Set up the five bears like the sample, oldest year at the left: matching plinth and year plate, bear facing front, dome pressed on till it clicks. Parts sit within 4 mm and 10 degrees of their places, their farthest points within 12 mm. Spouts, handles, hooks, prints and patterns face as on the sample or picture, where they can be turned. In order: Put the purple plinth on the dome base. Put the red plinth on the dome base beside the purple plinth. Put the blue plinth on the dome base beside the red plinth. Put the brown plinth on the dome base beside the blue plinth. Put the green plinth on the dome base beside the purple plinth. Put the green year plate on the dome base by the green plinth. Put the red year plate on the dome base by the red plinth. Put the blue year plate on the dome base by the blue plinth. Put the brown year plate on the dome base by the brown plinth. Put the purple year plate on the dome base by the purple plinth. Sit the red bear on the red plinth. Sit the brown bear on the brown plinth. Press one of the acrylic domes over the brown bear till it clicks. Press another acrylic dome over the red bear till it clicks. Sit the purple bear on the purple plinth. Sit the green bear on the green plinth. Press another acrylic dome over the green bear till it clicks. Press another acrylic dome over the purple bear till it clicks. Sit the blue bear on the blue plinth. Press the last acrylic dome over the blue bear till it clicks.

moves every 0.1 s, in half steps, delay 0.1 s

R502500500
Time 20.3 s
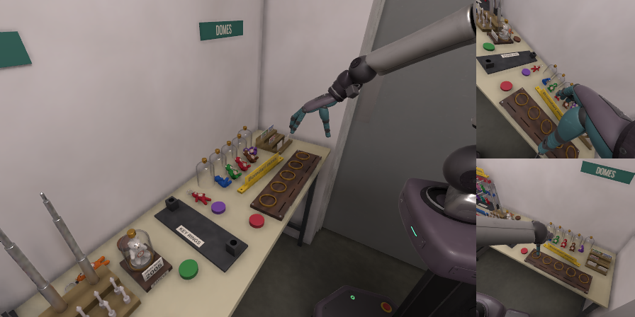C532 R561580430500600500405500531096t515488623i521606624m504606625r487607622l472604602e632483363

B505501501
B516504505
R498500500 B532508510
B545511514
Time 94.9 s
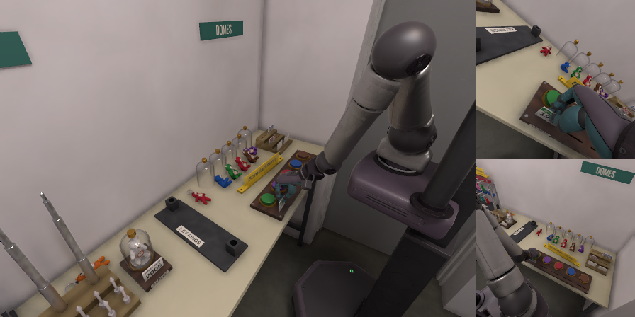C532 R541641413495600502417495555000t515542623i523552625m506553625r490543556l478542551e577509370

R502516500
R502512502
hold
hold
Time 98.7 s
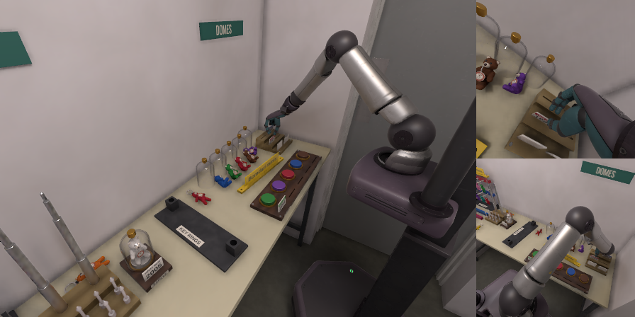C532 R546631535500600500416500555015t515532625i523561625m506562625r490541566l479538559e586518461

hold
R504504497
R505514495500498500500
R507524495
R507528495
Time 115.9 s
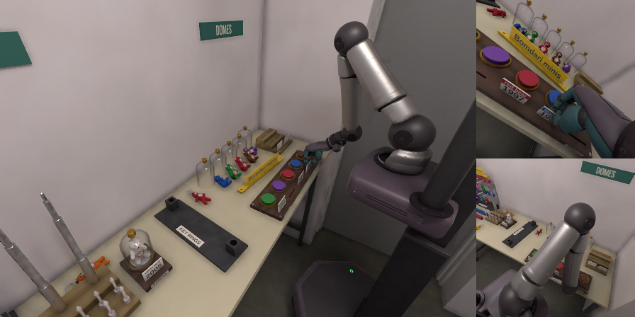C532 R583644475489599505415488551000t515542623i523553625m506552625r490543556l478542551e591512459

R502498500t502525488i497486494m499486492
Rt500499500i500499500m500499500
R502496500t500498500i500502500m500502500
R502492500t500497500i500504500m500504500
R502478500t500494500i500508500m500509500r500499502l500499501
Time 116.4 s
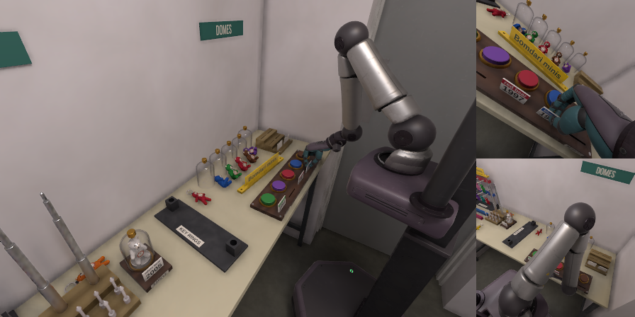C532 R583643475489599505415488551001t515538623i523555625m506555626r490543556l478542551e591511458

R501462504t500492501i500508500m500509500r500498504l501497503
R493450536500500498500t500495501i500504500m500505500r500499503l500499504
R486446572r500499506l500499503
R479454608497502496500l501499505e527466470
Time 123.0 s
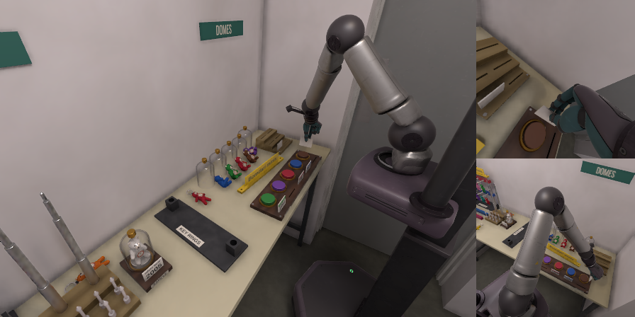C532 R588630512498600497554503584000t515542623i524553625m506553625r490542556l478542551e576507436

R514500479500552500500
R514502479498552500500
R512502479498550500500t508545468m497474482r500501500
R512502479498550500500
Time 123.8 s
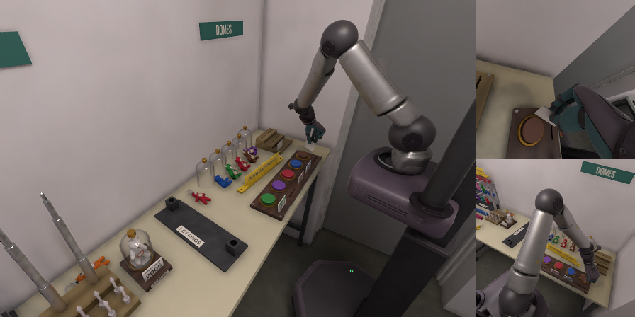C532 R591631506496600498591504541000t515542623i524553625m506553625r490543556l478542551e573510436

R513504481500552502500e500512518
R513504481500552502500
R513506481498552500500
R513506481498552500500
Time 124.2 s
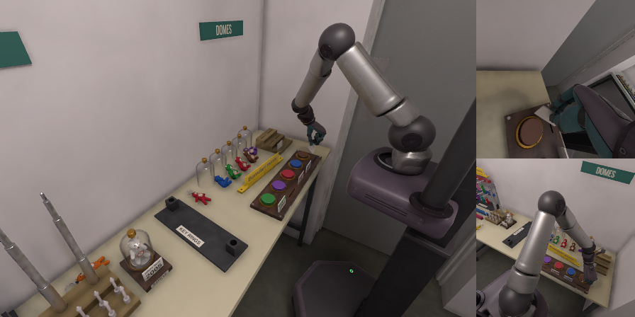C532 R593632503495600500599505510000t515542623i524553625m506553625r490543556l478542551e572512439

R513506481498552500500
R513508481500552502500
R513510481500552502500
R513510481500552502500
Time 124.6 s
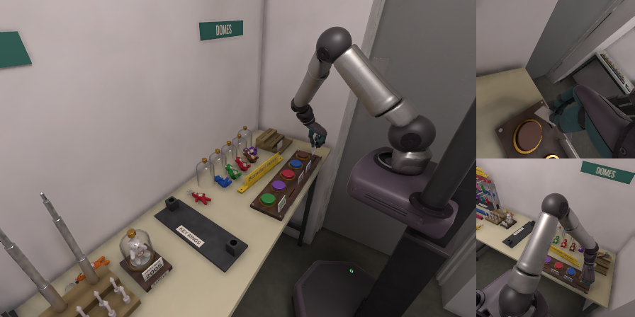C532 R594633500495600501599505485000t515542623i524553625m506553625r490543556l478542551e572514441

R513512481500552502500
R513516481500552500500
R511522484500546500500
R508526488500536500500
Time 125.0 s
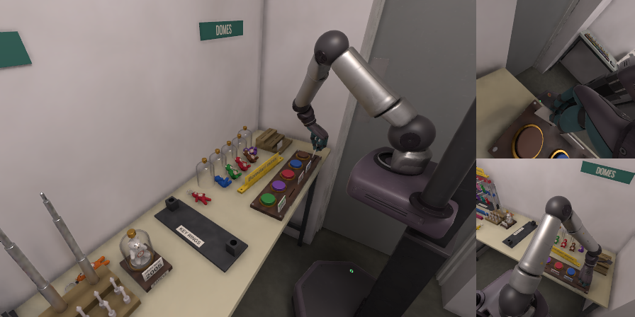C532 R596635497495600502590506458000t515542623i524553625m506553625r490543556l478542551e572517445

R506524491498524502500
R505516493498514502500
hold
hold
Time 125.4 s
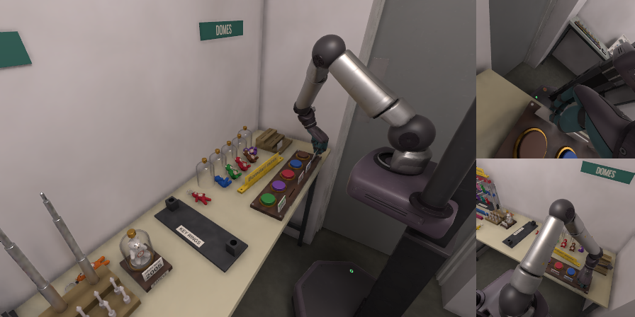C532 R597639496495600503584506446000t515542623i524553625m506553625r490543556l478542551e571520448

hold
R498502500496500491500
R496504503493498483500
R493508504489498476500
R493508504489496474500
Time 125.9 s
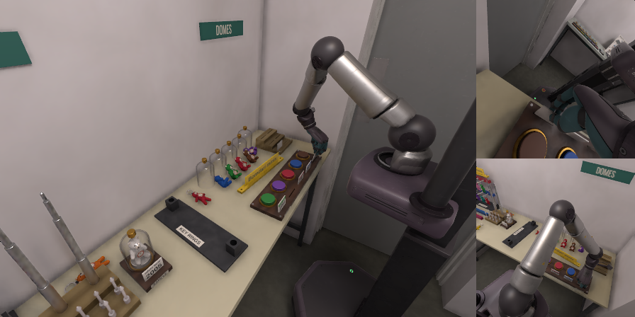C532 R597639496498600501584502445000t515542623i524553625m506553625r490543556l478542551e570522449

R495510503492498479500
R498514502
R500518500
R502520500
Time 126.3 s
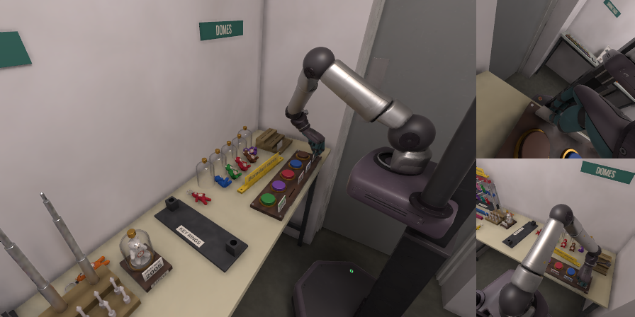C532 R596641496510599496584489447000t515542623i524553625m506553625r490543556l478542551e565529450

R502516500
R502510500
hold
hold
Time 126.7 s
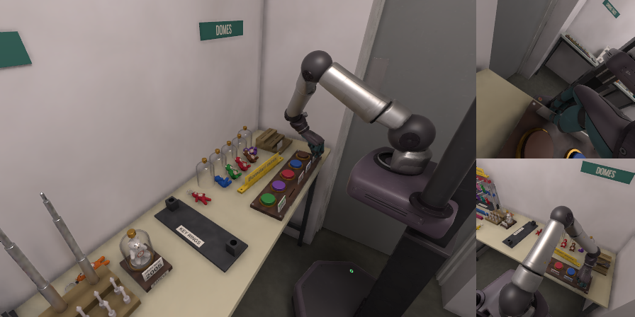C532 R596643496511599496584489447000t515542623i524553625m506553625r490543556l478542551e565531451

hold
Rt504525488i497486494m498486492
R502498500t499500500i500499500m500499500
R502496500t500498500i500502500m499502500
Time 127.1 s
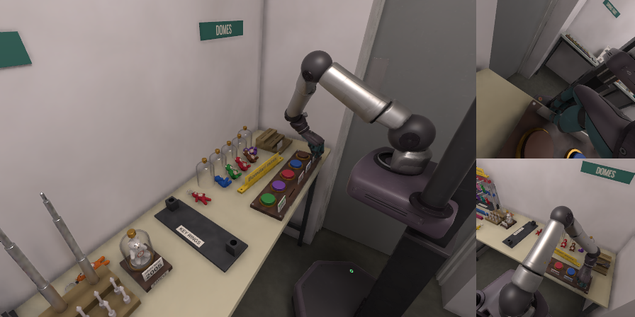C532 R596644496511599496584489447000t516541624i525553625m509553625r490543556l478542551e565531451

R502492502t499497500i499504500m497504500
R502478500t499494499i500508499m499508499r500499502l500499501
R496462503t500492500i499507500m499508500r500500504l501498505
R470454524500500502500t500494500i500504500m500505500r500499504l500499504
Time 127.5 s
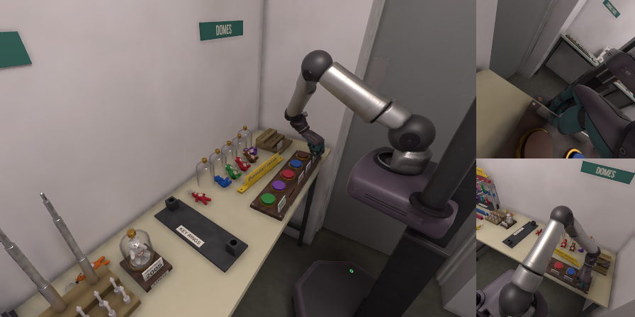C532 R596642497511599496584489447008t515536623i524559625m507559625r490542557l478541551e565529450

R439456551501500506500t500497501m500501500r500498506l501498504
R411466575504500507500r500498505l500499504
R397478586504502509500r500500503l501499504e504538538
R391486589504502509500r500500502
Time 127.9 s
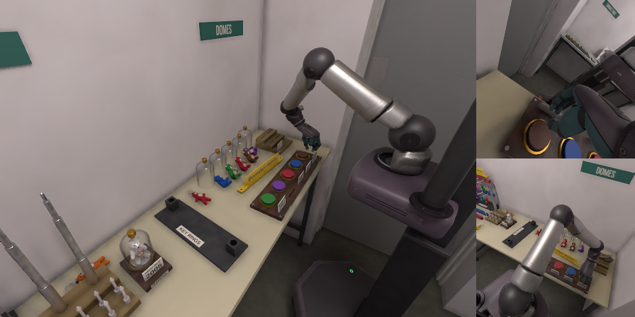C532 R588636503509600496584491447015t515531624i524562625m506562625r490541563l478539556e566529451

R391492589504502509500r500500502
R391498589504500509500l500500501
R396502584504500509500r500499501
R414508570504500509500
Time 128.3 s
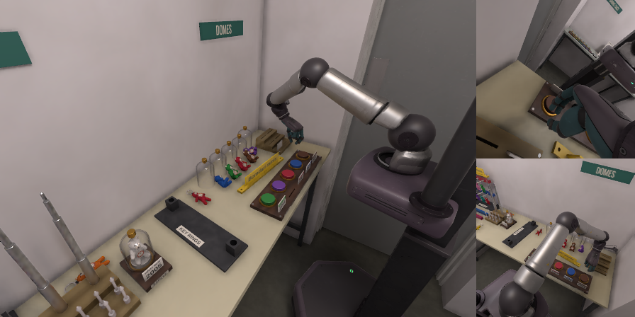C532 R570634517504600498584496446015t515532624i524562625m507562625r490541566l479539559e566539458

R437512551
R463510530
hold
hold
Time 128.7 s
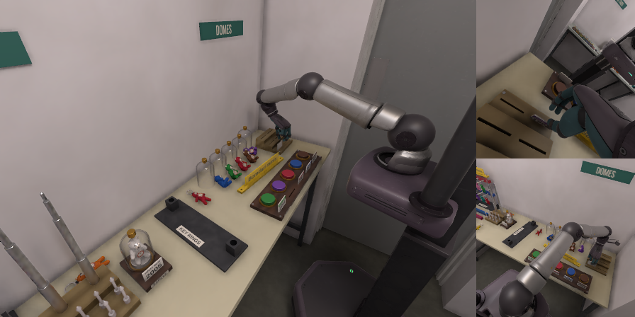C532 R558636527501600500584499446015t515532624i524562625m507562625r490540566l478539560e568553466

hold
hold
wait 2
R502508502
R500520502502500502500
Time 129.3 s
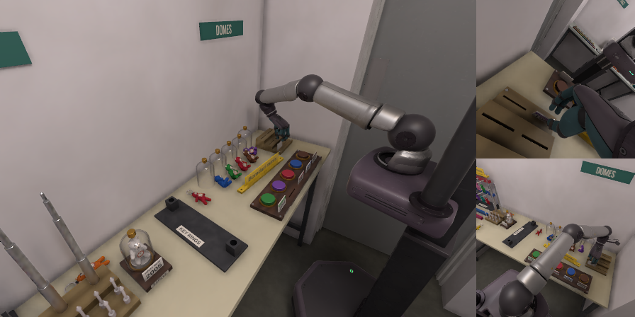C532 R557636528500600500584500446015t515532624i524562625m507562625r490540566l478539560e568553466

R500530502
R500532502
R500528500
R502526500
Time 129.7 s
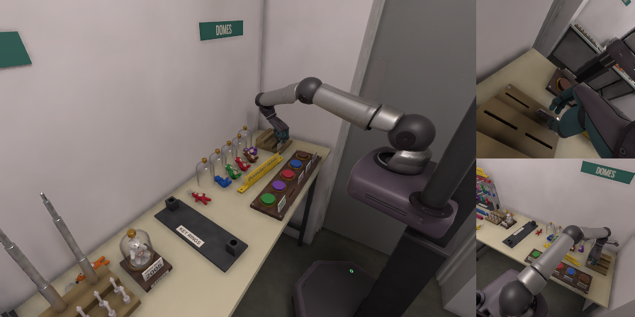C532 R557641528500600501584501446015t515532624i524562625m507562625r490540566l478539560e568555467

hold
hold
hold
R502500498
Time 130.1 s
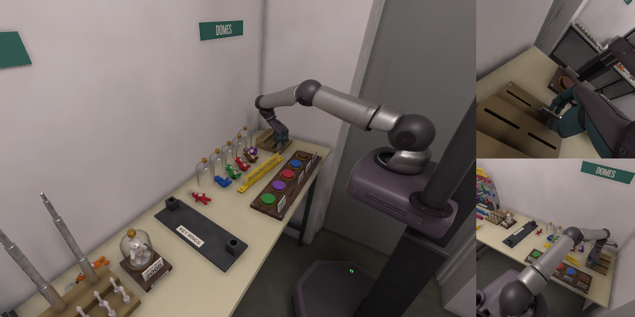C532 R557643528500600501584501446015t515532624i524562625m506562625r490540566l478539560e568558467

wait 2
Rt500505500i500496500m500495500
hold
Rt500505500i500496500m500495500
Rt500505500i500495500m500495500
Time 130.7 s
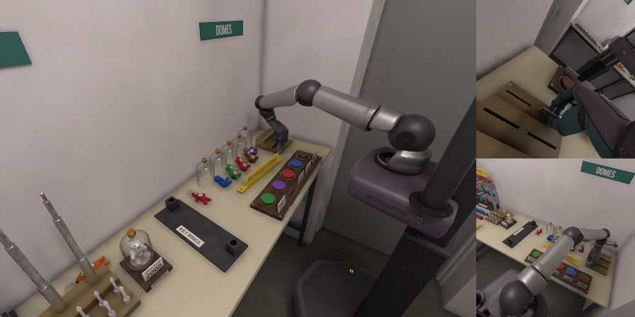C532 R557643528500600501584501446007t515536624i524558625m507558625r490540566l478539560e568558467

Rt500505500m500495500
Rt500505500i500495500m500495500
R502492500t500501500i499497500m500499500
R502482500t502521491i497491496m499491495r500500499l501501499
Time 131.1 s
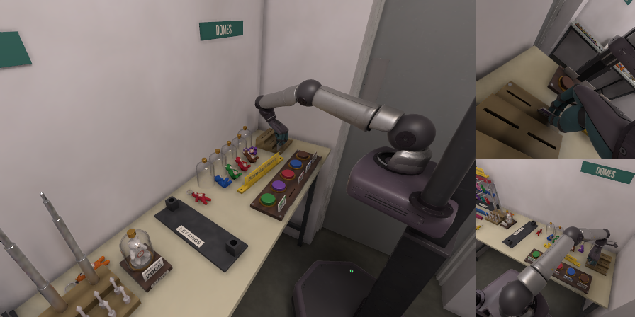C532 R557643528500600501584501446000t515538625i524554626m507554626r490540566l478539560e568558467

R500464498500496500500t506539477i495483490m498482488r500500497l501500497
R495446495500490500500t509549465i494476486m497476483
R486436493500478500500t508546466r500500497l501500497
R477436488500466500500t508547466i491478488m497474482r500500497l501501497
